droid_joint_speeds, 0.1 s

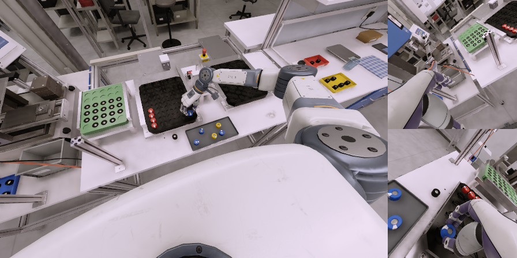R joints 63 47 -86 85 -71 54 110, 516 -177 939, 0 0 -100, -5 100 0, 22, tips 16 29 124, 23 66 125, 7 66 125, -10 43 56, -22 42 51. L joints 136 15 72 132 73 95 31, 163 495 1257, 0 0 -100, -100 0 0, 96, tips 15 12 123, 21 -106 124, 4 -106 125, -13 -107 122, -28 -104 102. Torso joints 844. Base. Head -23 62. Camera 109 -25 1537, 43 -19 -88, -39 -92 0

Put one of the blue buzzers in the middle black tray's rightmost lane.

[-0.05, -0.10, 0.02, -0.18, 0.08, 0.13, -0.28, 0.93, 0.000, 0.000, 0.000, 0.000, 0.000, 0.000, 0.000, 0.000, 0.000, 0.000, 0.000, 0.000, 0.000, 0.000, 0.000, 0.00, 0.00, 0.00, 0.00, 0.00, 0.00, 0.00, 0.00, 0.000, 0.000, 0.000, 0.000, 0.000, 0.000, 0.000, 0.000, 0.000, 0.000, 0.000, 0.000, 0.000, 0.000, 0.000, 0.000, 0.000, 0.000, 0.00, 0.00, 0.00]
